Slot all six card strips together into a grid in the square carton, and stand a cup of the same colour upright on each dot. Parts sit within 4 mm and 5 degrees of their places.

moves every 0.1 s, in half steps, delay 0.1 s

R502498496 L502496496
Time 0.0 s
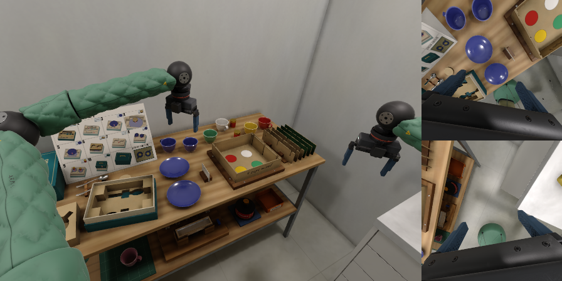C536 R638626390500600500589500455110e677588270 L472613435500600500589500455110e368575365

B501499502
B503496507
R500498498 B507492513
B510487520
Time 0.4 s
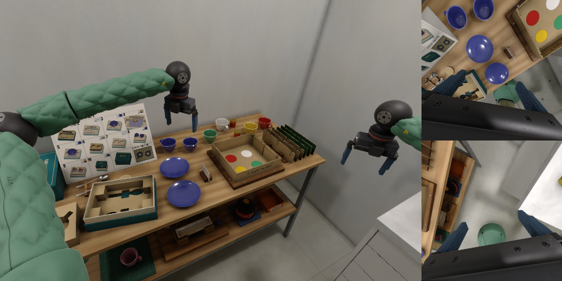C536 R637626392500600500590500457110e678588272 L470613435500600500590500457110e368575364

B514483527
L502496498 B517480534
B520476540
B522473545
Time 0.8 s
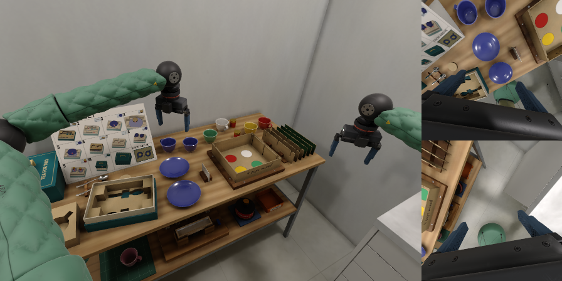C536 R631626406500600500594500465110e681588288 L461613434500600500594500465110e365575356

B525471549
L500496496 B528468555
B530465559
B532463562
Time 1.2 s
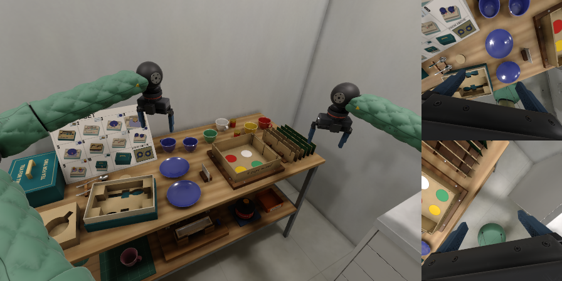C536 R617626429500600500598500479110e685588319 L445613431500600500598500479110e362575339

B534461566
B534462565
B536460569
B536459570
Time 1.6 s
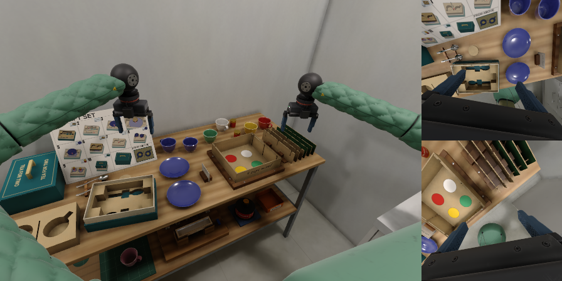C536 R594626455500600500600500499110e683588359 L426613423500600500600500499110e362576318

B535460569
B535461567
B534462566
B533463563
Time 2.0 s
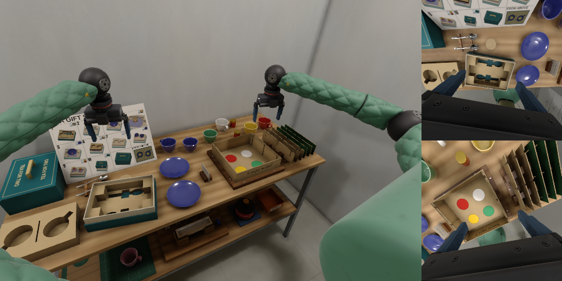C536 R565626477500600500598500519110e671588402 L407613411500600500598500519110e366576295

B531464560
B529467557
B527469554
B524472547
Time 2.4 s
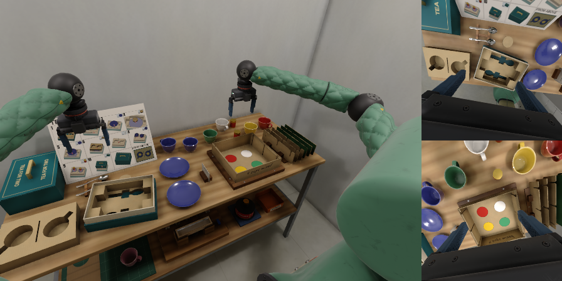C536 R537626491500600500593500537110e654588436 L393613398500600500593500537110e374576275

B521475542
B519477538
B516481531
B512486525
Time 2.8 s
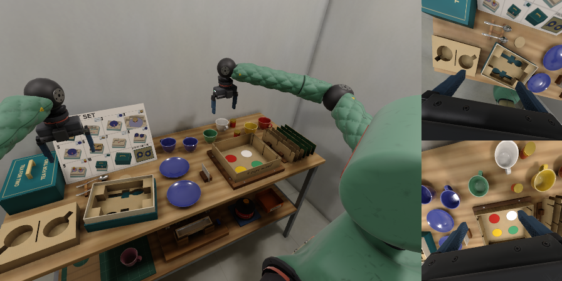C536 R517626497500600500588500548110e639588459 L385613388500600500588500548110e382576263

B508490518
B505493510
hold
hold
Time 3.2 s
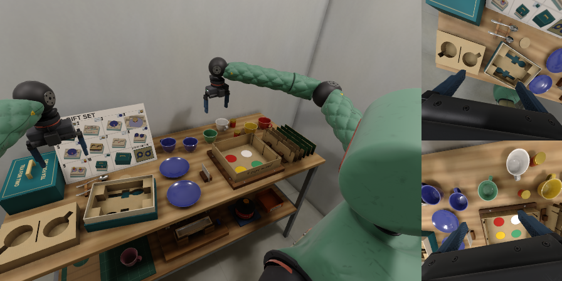C536 R509626499500600500586500552110e631588468 L382613383500600500586500552110e386576257

hold
hold
hold
hold
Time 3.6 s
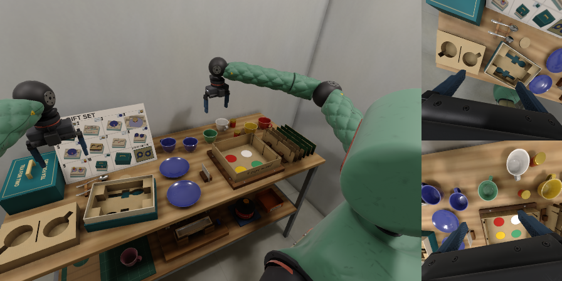C536 R509626499500600500586500552110e631588468 L382613384500600500586500552110e386576258

hold
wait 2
E497500
E480501
E450502
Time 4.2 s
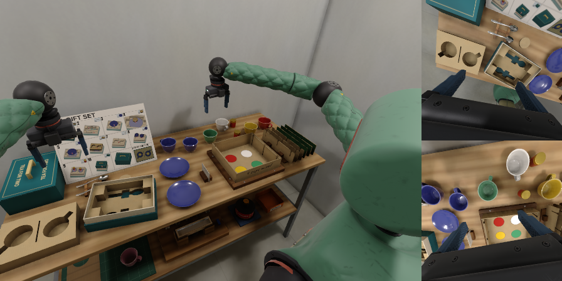C536 R509626499500600500586500551110e631588468 L382613384500600500586500551110e386576258

E416502
E389503
E375504
E379504
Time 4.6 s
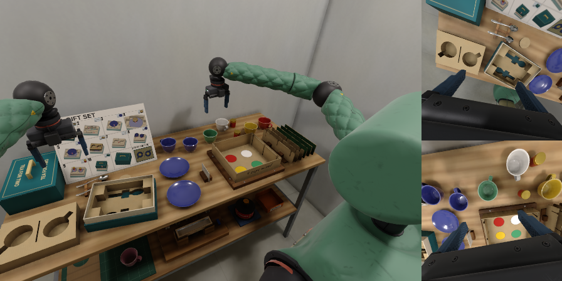C536 R509626499500600500586500552110e631588468 L382613384500600500586500552110e386576258

E401503
E435502
hold
hold
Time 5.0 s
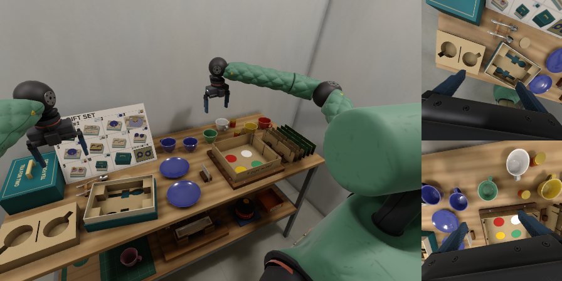C536 R509626499500600500586500551110e631588468 L382613384500600500586500551110e386576258

hold
hold
hold
hold
R527498493500500500460
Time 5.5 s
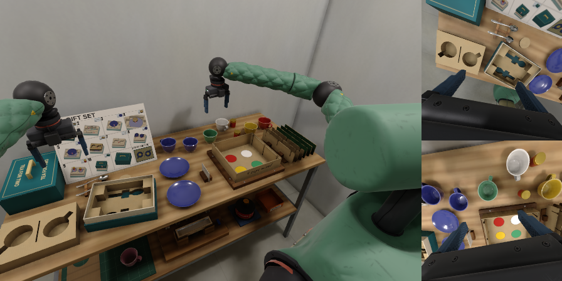C536 R509626499500600500586500552110e631588468 L382613384500600500586500552110e386576258

R554498485500500500460
R583498476500502500460
R604498468500502500460
R616498466500502502460
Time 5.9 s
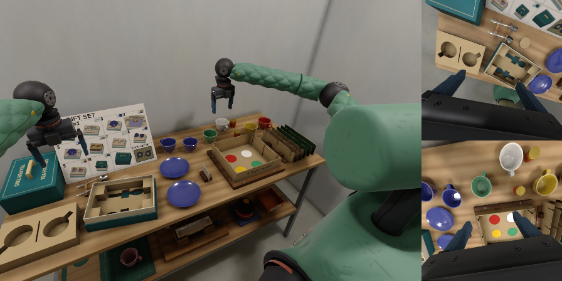C536 R519626496501600500586499551079e642589467 L382613384500600500586500551110e386575258

R620498466500504502460
R618498466498504500473e597510472
R620498464e598506466
R620498464498502500500e601512460
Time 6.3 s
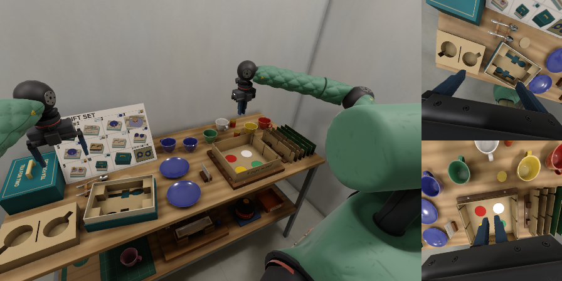C536 R544626489500600501587500549012e666592461 L383613384500600500586500552110e386576258

R620500464500504500500e601514454
R620502466e598514450
R618506466498504500500e594516445
R614522467e590518441
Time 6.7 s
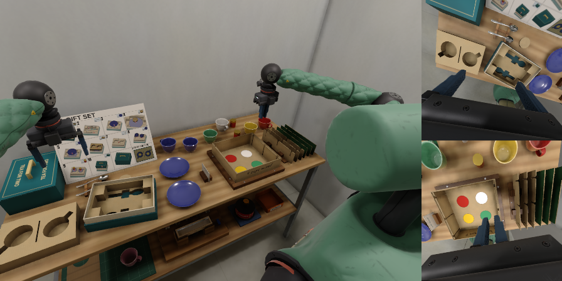C536 R569627481499600501588500547012e690594450 L383613384500600500586500551110e386576258

R608540469500504498500
R593564473500504498500
R575586477
R548600485498502500500
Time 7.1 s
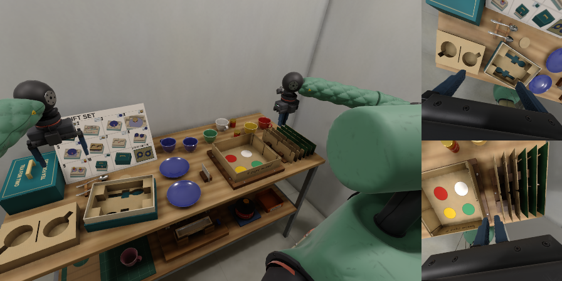C536 R592635475500600501589500545012e711598435 L383613384500600500586500551110e386576258

R527602491
R513584493500502500500
R504556496
R500526498
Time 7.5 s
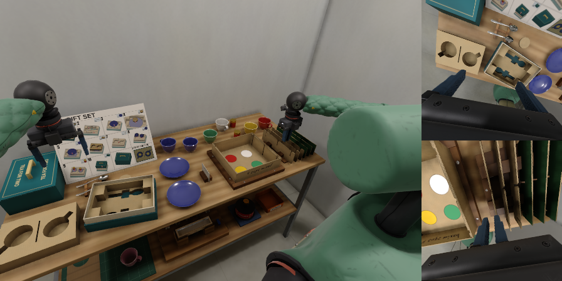C536 R599656473500600500590500544012e718604429 L383613384500600500586500552110e386576258

R500504498
hold
hold
hold
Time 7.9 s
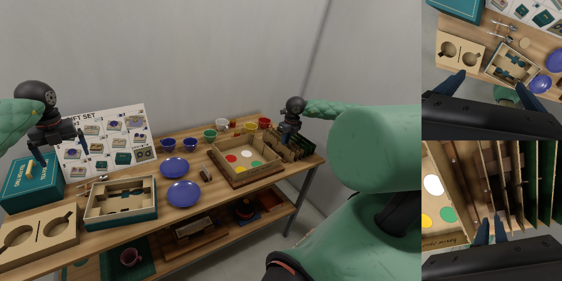C536 R599660473500600500590500543012e718604429 L383613384500600500586500551110e386576258

hold
R500496498
hold
hold
R500496498
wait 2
R496500516
R490502535e475496528
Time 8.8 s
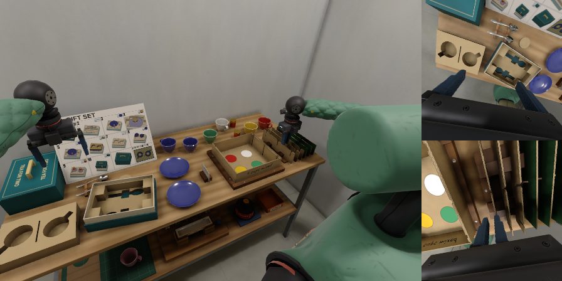C536 R599660473500600500590500543012e718604429 L383613384500600500586500551110e386576258

R487508551e467496533
R487512553
R490522541
R493530525
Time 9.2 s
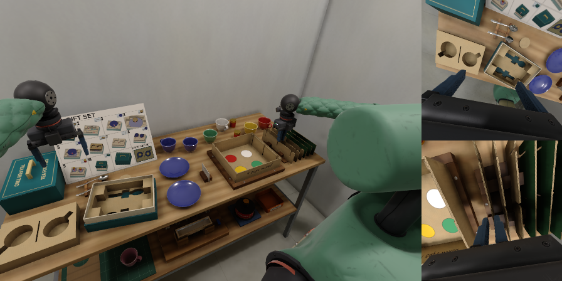C536 R596662484500600499590500543012e713604434 L383613384500600500586500551110e386576258

R499530512
R502526502
hold
R500502498
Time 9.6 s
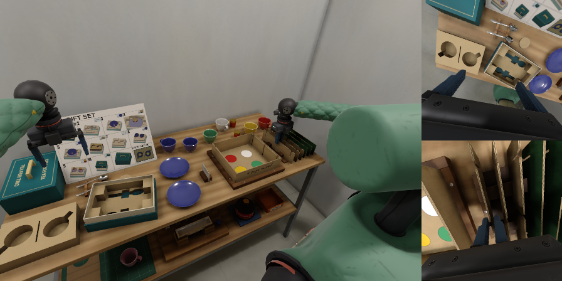C536 R596669486500600500590500543012e711606435 L383613384500600500586500551110e386576258

hold
hold
R500496498500500500488
hold
hold
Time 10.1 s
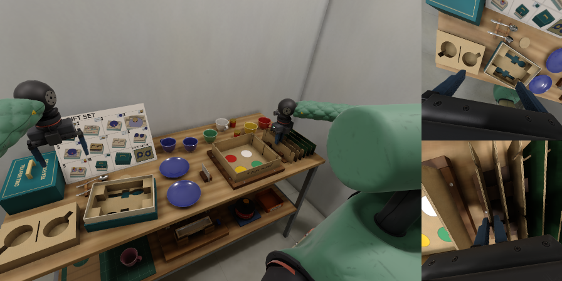C536 R595669486500600500590500543002e711606435 L383613384500600500586500552110e386576258

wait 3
R500494498
R500478498
R500458498
R502440498
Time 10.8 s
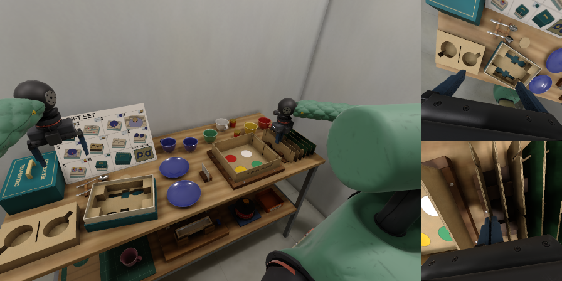C536 R595668486500600500590500543002e711605435 L383613384500600500586500551110e386576258

R500424498
R492404499500502500500e485478513
R480398498500510500500e472472523
R454426497500532500500
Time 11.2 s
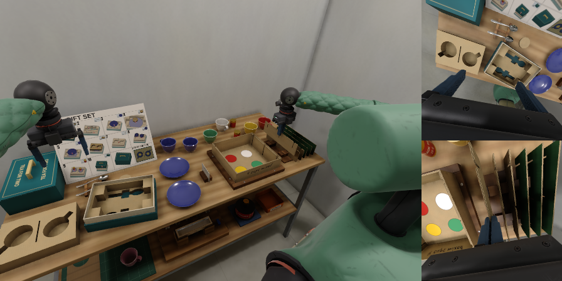C536 R595652486500600500590500543002e711602436 L383613384500600500586500552110e386576258

R426464496500554500500
R414490497500568500500
R412496499500574500500
R414498497500574500500
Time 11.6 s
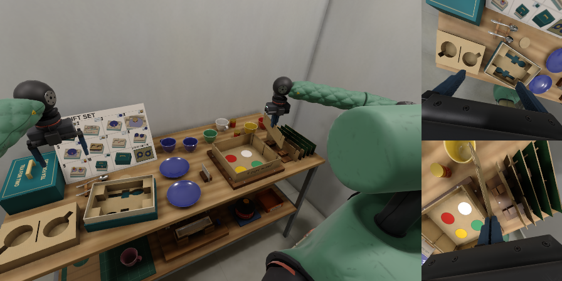C536 R581642486500600500600500509002e700599444 L383613384500600500586500551110e386576258

R416498495502572500500e419490548
R418498496502572500500
R416496498500574502500
R416498497500574502500
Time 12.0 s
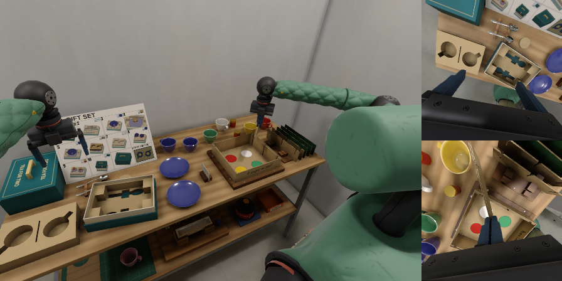C536 R563642486501600500590500456002e685597453 L383613384500600500586500551110e386576258

R418500498500570500500
R416502497502564500500
R420508498502554500500
R444522498500534502500e435502522
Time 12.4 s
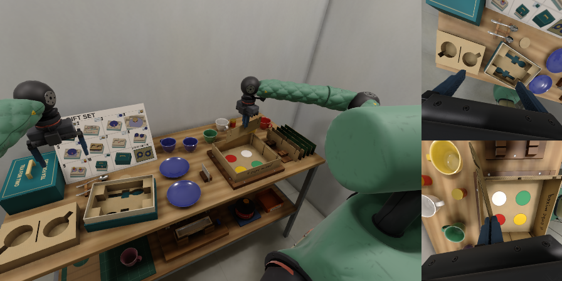C536 R544643486501600500557500418002e668597461 L382613384500600500586500551110e386576258

R474532497500512502500e469512511
R496522500e481514506
hold
hold
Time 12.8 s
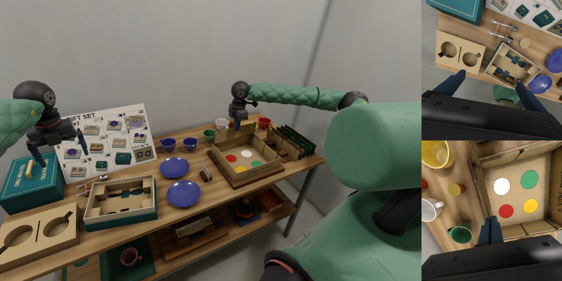C536 R536648486500600500543500410002e661598463 L382613384500600500586500552110e386575258

hold
hold
R502498498
R504498498
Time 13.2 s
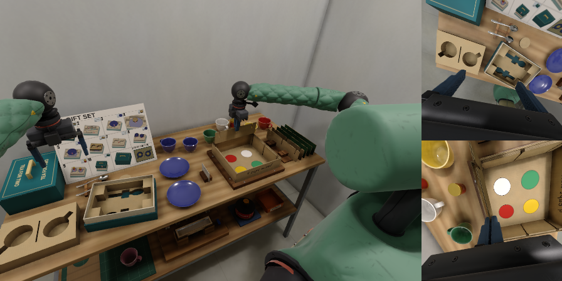C536 R536648486500600500543500410002e661598463 L382613384500600500586500552110e386576258

hold
hold
hold
R504508498
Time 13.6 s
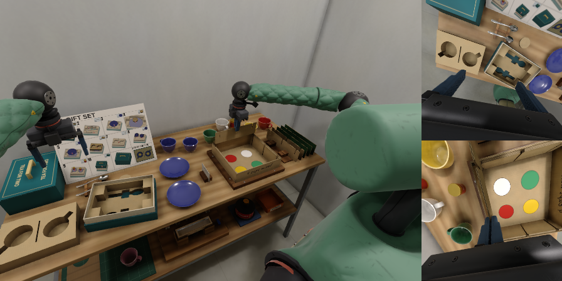C536 R536648486500600500543500410002e661598463 L382613384500600500586500551110e386576258

R504518498
R502522498
R502520498
R502522498
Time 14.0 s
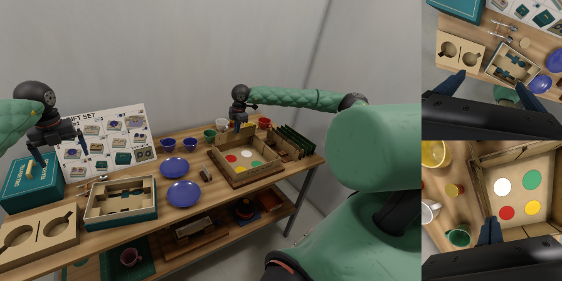C536 R536652486500600500543500410002e661599463 L382613384500600500586500551110e386576258

R504524500
R502534500
R502546500
R502552498
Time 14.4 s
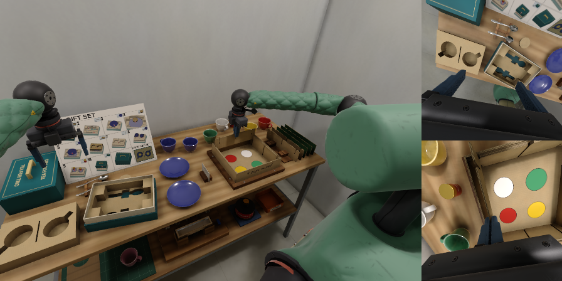C536 R536659486500600500543500410002e661602463 L382613384500600500586500552110e386576258

R504554498
R502542498e490518503
R502526498e490512503
R502510498e490508503
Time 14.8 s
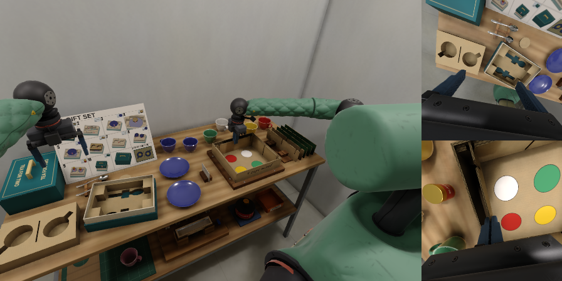C536 R536670486500600500543500410002e661606463 L382613384500600500586500551110e386576258

Re490506503
hold
hold
R504502500500500500511
hold
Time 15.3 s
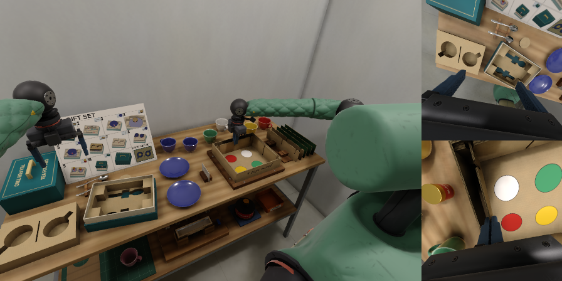C536 R536670486500600500543500410002e661606463 L382613384500600500586500551110e386575258

hold
hold
R502496498
hold
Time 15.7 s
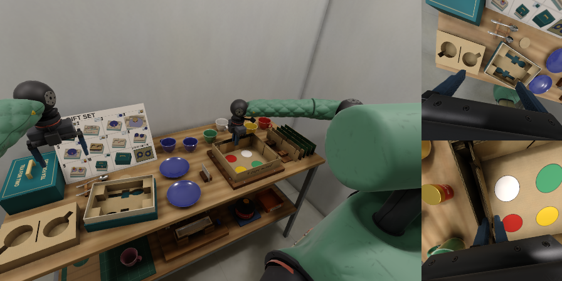C536 R536671486500600500543500410013e661607463 L382613384500600500586500551110e386575258

R502484498
R502460500
R516438498500492500500
R541424494500476500500
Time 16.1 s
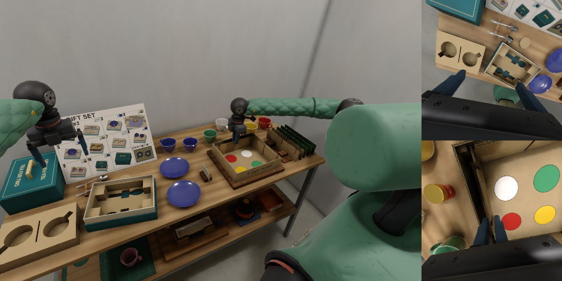C536 R536667486500600500543500410013e661605463 L382613384500600500586500551110e386575258

R569436491500456500500
R596468488500438500500e573488471
R608492487500428500500
R612498487500424500500
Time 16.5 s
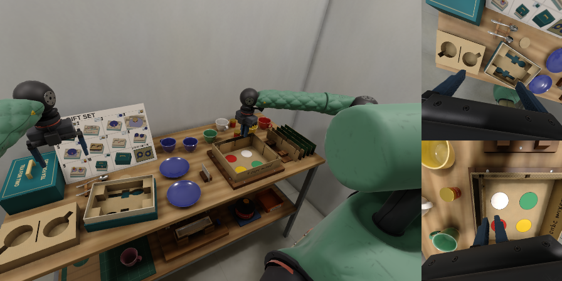C536 R549656484500600501568500427013e674601459 L382613384500600500586500551110e386576258

R610498487498424500500
R612500485498422500500
R610498485500422500500e586504444
R608496485500424498500e578498444
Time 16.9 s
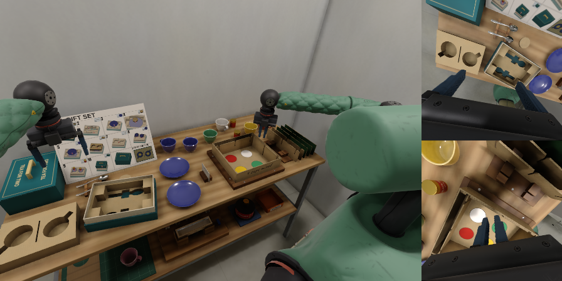C536 R573656481499600500597501475013e696602447 L383613384500600500586500552110e386576258

R610498485500424498500
R606504487500430500500
R592510489500444500500
R563516490500470498500
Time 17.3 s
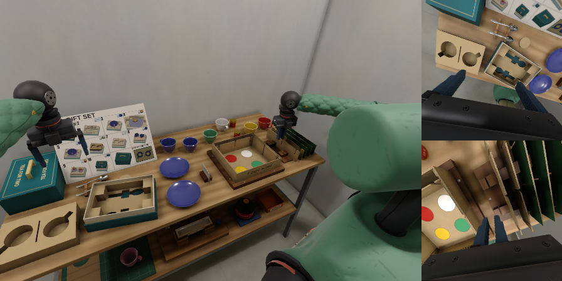C536 R597656478499600500595501530013e715603432 L383613384500600500586500551110e386575258

R537516494500488498500
hold
R502500498
hold
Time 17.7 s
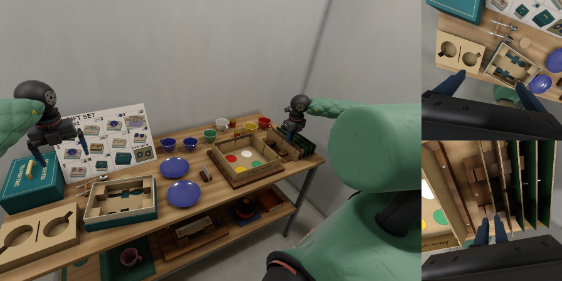C536 R606659477500600500590500543013e721603425 L383613384500600500586500552110e386575258

hold
hold
R500496498
R498496498
